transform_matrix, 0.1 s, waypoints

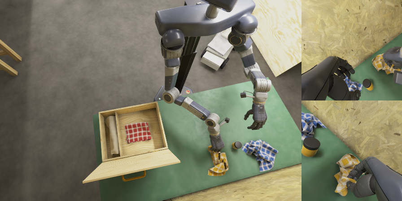R 626 -25 930, 13 2 -99, 98 14 13, 0, tips 15 41 123, 20 57 126, 4 56 125, -13 51 122, -28 53 109. L 558 142 1113, 19 -12 -97, -97 14 -21, 43, tips 15 -18 124, 21 -75 126, 4 -76 125, -13 -76 122, -28 -78 109. Base. Camera 654 -481 2060, -38 10 -92, 26 97 0
right matrix: -0.140 0.982 0.130 0.626 0.990 0.139 0.017 -0.025 -0.001 0.132 -0.991 0.930; gripper: 0.000; thumb: 0.015 0.041 0.123; index: 0.020 0.057 0.126; middle: 0.004 0.056 0.125; ring: -0.013 0.051 0.122; little: -0.028 0.053 0.109
left matrix: -0.159 -0.968 0.195 0.558 -0.984 0.138 -0.116 0.142 0.085 -0.210 -0.974 1.113; gripper: 0.043; thumb: 0.015 -0.018 0.124; index: 0.021 -0.075 0.126; middle: 0.004 -0.076 0.125; ring: -0.013 -0.076 0.122; little: -0.028 -0.078 0.109
base: 0.000 0.000 0.000

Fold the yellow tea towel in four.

right matrix: -0.140 0.981 0.131 0.623 0.990 0.139 0.018 -0.026 -0.001 0.133 -0.991 0.941; thumb: 0.017 0.058 0.116; index: 0.020 0.044 0.121; middle: 0.005 0.053 0.123; ring: -0.013 0.052 0.122
left matrix: -0.158 -0.968 0.195 0.558 -0.984 0.138 -0.115 0.143 0.084 -0.210 -0.974 1.113; middle: 0.004 -0.074 0.125; ring: -0.013 -0.075 0.122
base: 0.000 0.001 0.000
